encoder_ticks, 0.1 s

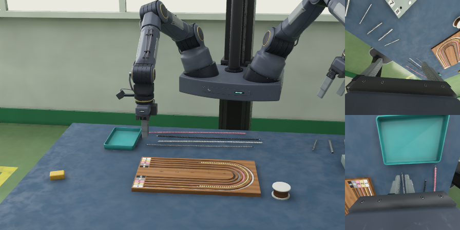R joints 2 62 0 61 -24 58 89, 625 -212 868, 1 0 -100, -98 -21 -1, 13. L joints 20 37 -10 60 5 87 26, 511 408 1045, -7 -36 -93, 82 -56 16, 110. Torso joints 560. Camera 1914 295 1494, -89 -28 -37, -30 96 -1
2068,2758,2049,2738,1778,2709,3062,13,2278,2470,1933,2732,2109,3039,2342,110,560

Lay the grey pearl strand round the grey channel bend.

2065,2762,2047,2732,1777,2715,3065,13,2277,2470,1933,2732,2109,3039,2342,110,560
